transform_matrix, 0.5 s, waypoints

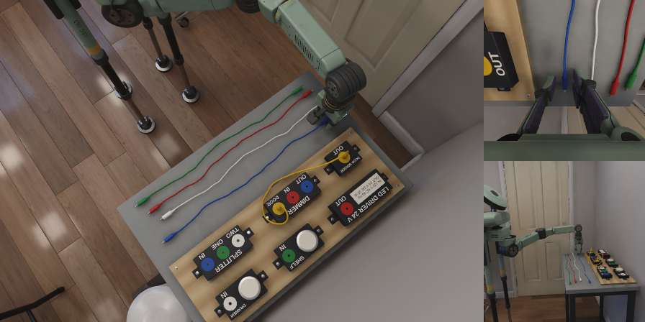R 817 275 35, 0 5 -100, -100 -1 0, 30. Base. Camera 983 -157 1011, -21 16 -96, 60 80 0
matrix: 0.006 -1.000 0.000 0.817 -0.999 -0.006 0.052 0.275 -0.052 0.000 -0.999 0.035; gripper: 0.030
base: 0.000 0.000 0.000

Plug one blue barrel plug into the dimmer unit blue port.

matrix: 0.007 -1.000 0.001 0.817 -0.999 -0.007 0.053 0.276 -0.053 -0.002 -0.999 0.020; gripper: 0.022
